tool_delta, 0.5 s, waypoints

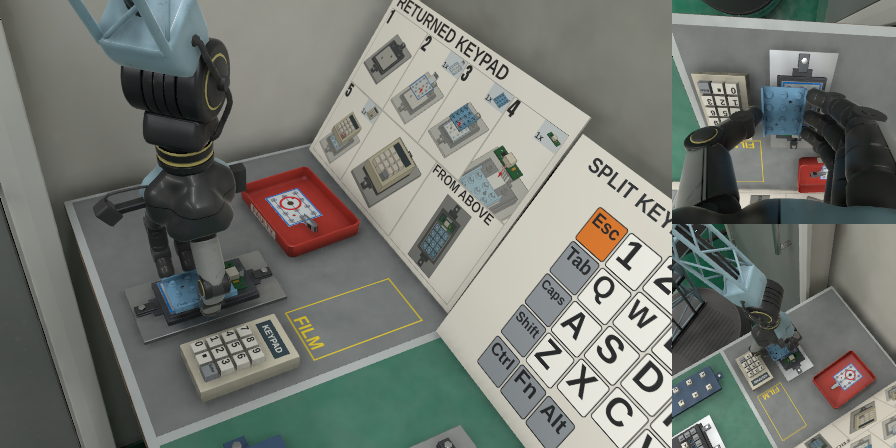R -140 599 614, -1 100 1, -45 -1 89, 54, tips 0 -41 176, 30 37 178, 0 37 178, -30 37 178. Camera 661, 3 64 77, 100 -5 0

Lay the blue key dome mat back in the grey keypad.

R501526513500500500485t500506498i500496500m500498499r500496500
